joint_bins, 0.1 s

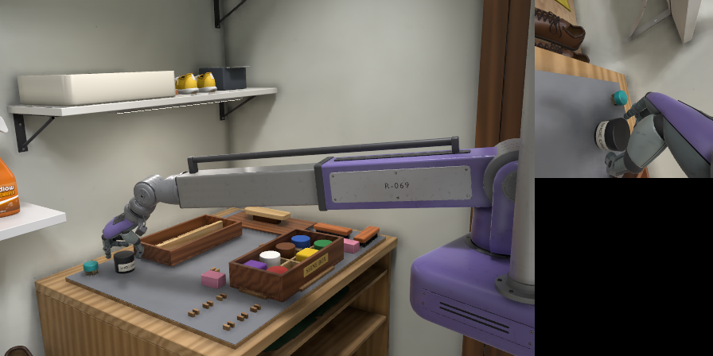R joints -25 84 318 -7 -41 -25, 892 378 57, 28 -27 -92, 69 72 0, 40, tips 15 8 122, 15 88 122, 6 36 87, -9 32 78, -18 32 70. Torso joints 694. Base. Camera -305 890 535, 74 -63 -22, -66 -75 -3

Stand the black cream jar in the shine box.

128 128 128 128 128 128 97 128 131 129 128 125 129 128 128 128 128 128 128 128 128 128 128 128 128 128
